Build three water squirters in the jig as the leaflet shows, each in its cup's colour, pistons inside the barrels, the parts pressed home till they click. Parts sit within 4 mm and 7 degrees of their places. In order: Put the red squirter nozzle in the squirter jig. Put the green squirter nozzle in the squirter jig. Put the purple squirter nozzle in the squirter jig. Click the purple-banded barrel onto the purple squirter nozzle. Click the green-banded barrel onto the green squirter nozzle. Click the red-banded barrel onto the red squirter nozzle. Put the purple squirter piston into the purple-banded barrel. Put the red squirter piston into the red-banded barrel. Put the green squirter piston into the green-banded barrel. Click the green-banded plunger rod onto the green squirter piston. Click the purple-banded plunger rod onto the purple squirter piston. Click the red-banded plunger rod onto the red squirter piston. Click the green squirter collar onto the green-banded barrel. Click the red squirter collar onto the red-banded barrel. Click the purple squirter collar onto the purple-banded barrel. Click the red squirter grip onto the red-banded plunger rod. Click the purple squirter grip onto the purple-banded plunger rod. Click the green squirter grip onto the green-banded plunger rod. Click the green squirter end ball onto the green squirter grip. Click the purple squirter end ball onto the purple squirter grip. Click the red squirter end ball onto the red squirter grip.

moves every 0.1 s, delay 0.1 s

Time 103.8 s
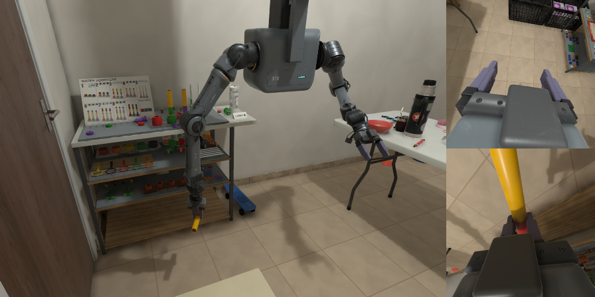C524 R464730527502599517401500512026e466585509 L673624497523562425404500471094e674568625

R499486500e500486501 L500486500e500486500
R500481500e499481500 L500481500e500482500
R500477500e497477498 L500477500e501479500
R499474500e494474497 L500474500e502477500
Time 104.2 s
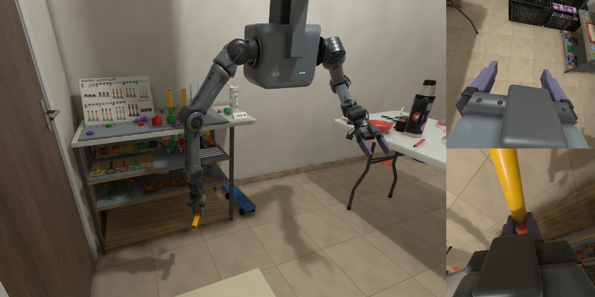C524 R464723527502598517401500512026e465579509 L673618497523562425404500471094e674562625

R500477500e497477499 L500477500e501479500
R500480500e500480500 L500480500e500480500
R501480500e500480500 L500480500e500480500
R500480500e500480500 L500479500e500480500
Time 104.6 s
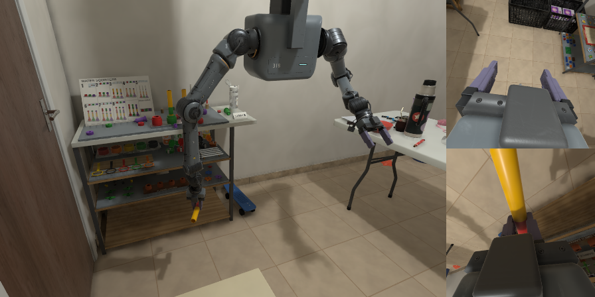C524 R464713527502599517401500512026e464569508 L673607497523562425404500471094e675553625

R500481500e501481500 L500481500e500481500
R500481500e500481500 L500481500e500481500
R500481500e500481500 L500481500e500481500
R500481500e500481500 L500481500e500481500
